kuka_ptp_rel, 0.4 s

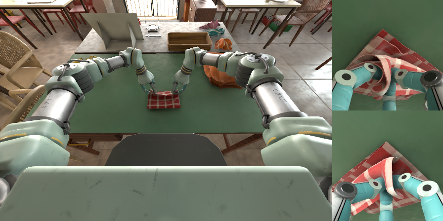R joints 84 16 -106 58 -85 80 -7, 576 -55 839, -18 34 -92, -94 -33 6, 0, tips 0 -8 144, 10 3 144, -6 1 143. L joints 78 21 -93 60 -99 88 -8, 575 81 839, -17 -34 -92, 95 -32 -6, 0, tips 0 8 142, 9 -3 142, -6 -1 141. Torso joints 369. Base. Head 0 58. Camera 97 0 1389, 52 0 -85, 0 -100 0

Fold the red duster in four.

R: PTP_REL {A1 0.56, A2 0.50, A3 0.01, A4 1.37, A5 -0.09, A6 -0.02, A7 0.89}
R: GRIP(33.5)
L: PTP_REL {A1 0.30, A2 0.69, A3 0.04, A4 1.67, A5 -0.14, A6 -0.02, A7 1.05}
L: GRIP(22.5)
L: SET_middle({middle_x 1.1, middle_y 0.2, middle_z -0.5})
